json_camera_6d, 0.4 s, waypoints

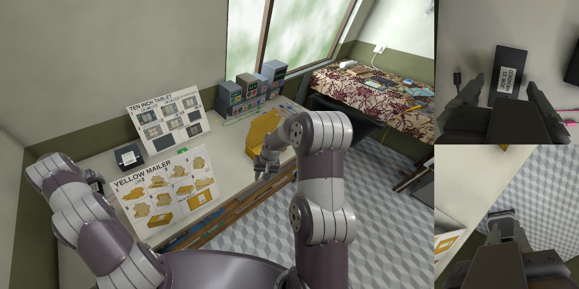R 196 146 781, -3 70 72, 99 9 -5, 30. L -611 202 855, -16 50 85, 82 -41 40, 94. Base. Camera 790, 0 -69 -72
{"right": {"position": [0.196, 0.146, 0.781], "rotation": [0.104, -0.712, 0.694, 0.994, 0.092, -0.055], "gripper": 0.030}, "left": {"position": [-0.611, 0.202, 0.855], "rotation": [-0.547, -0.764, 0.343, 0.822, -0.411, 0.395], "gripper": 0.094}, "base": [0.000, 0.000, 0.000]}

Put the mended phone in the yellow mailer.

{"right": {"position": [0.196, 0.146, 0.781], "rotation": [0.104, -0.713, 0.694, 0.994, 0.093, -0.054], "gripper": 0.030}, "left": {"position": [-0.612, 0.213, 0.871], "rotation": [-0.545, -0.765, 0.343, 0.822, -0.406, 0.400], "gripper": 0.094}, "base": [0.000, 0.000, 0.000]}
